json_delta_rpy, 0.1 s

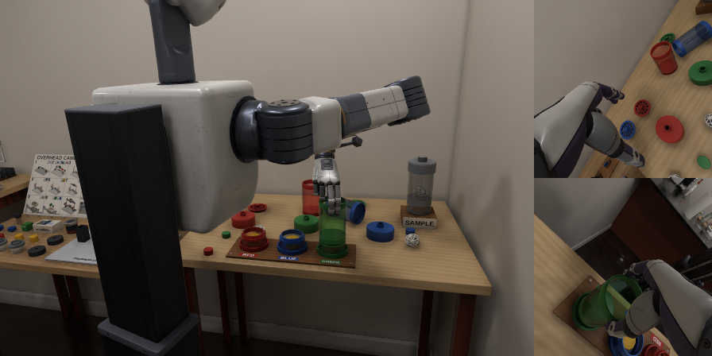R 447 -179 979, 1 0 -100, -90 -44 -1, 72, tips 15 5 125, 24 92 126, 6 92 125, -10 40 61, -21 40 55. L 507 222 1094, 3 -1 -100, -97 26 -3, 96, tips 15 10 124, 24 -103 125, 6 -104 125, -10 -40 66, -21 -39 59. Base. Camera -520 -517 1391, 83 47 -30, 48 -87 -5

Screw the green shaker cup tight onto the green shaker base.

{"right": {"position": {"x": 0.2, "y": -0.9, "z": -0.5}, "rotation": {"roll": 0.0, "pitch": 0.0, "yaw": -10.5}, "grip": 0.60, "ring": {"ring_x": 0.1, "ring_y": 0.0, "ring_z": -2.7}, "little": {"little_x": -0.4, "little_y": -0.2, "little_z": -1.6}}}
